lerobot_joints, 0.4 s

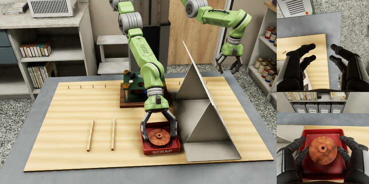R joints -9 18 38 24 -7 -37 121, 772 -122 44, 76 -3 -65, -4 -100 -1, 91, tips 19 -54 147, 18 53 147, -18 48 148, -18 -48 148. L joints 16 -34 83 53 46 -128 -74, 433 300 79, 0 0 -100, 23 97 0, 40, tips 19 28 146, 18 -28 147, -18 -28 146, -18 28 147. Torso joints 798. Base. Camera 1328 -278 698, -78 11 -61, 15 99 -2
{"right_j1.pos": -9.3, "right_j2.pos": 18.0, "right_j3.pos": 37.8, "right_j4.pos": 23.9, "right_j5.pos": -7.1, "right_j6.pos": -36.7, "right_j7.pos": 121.5, "right_grip.pos": 72, "right_thumb_x.pos": 18.6, "right_thumb_y.pos": -53.9, "right_thumb_z.pos": 146.8, "right_index_x.pos": 18.4, "right_index_y.pos": 53.5, "right_index_z.pos": 146.9, "right_middle_x.pos": -18.4, "right_middle_y.pos": 48.3, "right_middle_z.pos": 147.9, "right_ring_x.pos": -18.4, "right_ring_y.pos": -47.6, "right_ring_z.pos": 147.7, "left_j1.pos": 16.3, "left_j2.pos": -33.6, "left_j3.pos": 83.0, "left_j4.pos": 53.0, "left_j5.pos": 45.7, "left_j6.pos": -128.0, "left_j7.pos": -73.9, "left_grip.pos": 32, "left_thumb_x.pos": 18.6, "left_thumb_y.pos": 28.3, "left_thumb_z.pos": 146.4, "left_index_x.pos": 18.4, "left_index_y.pos": -27.8, "left_index_z.pos": 146.8, "left_middle_x.pos": -18.4, "left_middle_y.pos": -27.7, "left_middle_z.pos": 146.4, "left_ring_x.pos": -18.4, "left_ring_y.pos": 27.8, "left_ring_z.pos": 146.8, "t1.pos": 797.5, "forward.pos": 0.0, "left.pos": 0.0, "turn_left.pos": 0.0}

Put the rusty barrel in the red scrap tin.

{"right_j1.pos": -9.0, "right_j2.pos": 11.6, "right_j3.pos": 49.2, "right_j4.pos": 27.8, "right_j5.pos": -1.0, "right_j6.pos": -46.4, "right_j7.pos": 119.8, "right_grip.pos": 73, "right_thumb_x.pos": 18.6, "right_thumb_y.pos": -54.1, "right_thumb_z.pos": 146.7, "right_index_x.pos": 18.4, "right_index_y.pos": 53.8, "right_index_z.pos": 146.8, "right_middle_x.pos": -18.4, "right_middle_y.pos": 85.3, "right_middle_z.pos": 135.9, "right_ring_x.pos": -18.4, "right_ring_y.pos": -86.8, "right_ring_z.pos": 134.8, "left_j1.pos": 16.3, "left_j2.pos": -33.9, "left_j3.pos": 83.1, "left_j4.pos": 53.2, "left_j5.pos": 45.7, "left_j6.pos": -128.0, "left_j7.pos": -74.0, "left_grip.pos": 32, "left_thumb_x.pos": 18.6, "left_thumb_y.pos": 28.3, "left_thumb_z.pos": 146.4, "left_index_x.pos": 18.4, "left_index_y.pos": -28.1, "left_index_z.pos": 146.4, "left_middle_x.pos": -18.4, "left_middle_y.pos": -27.2, "left_middle_z.pos": 146.0, "left_ring_x.pos": -18.4, "left_ring_y.pos": 27.7, "left_ring_z.pos": 146.8, "t1.pos": 797.8, "forward.pos": 0.0, "left.pos": -0.1, "turn_left.pos": 0.0}
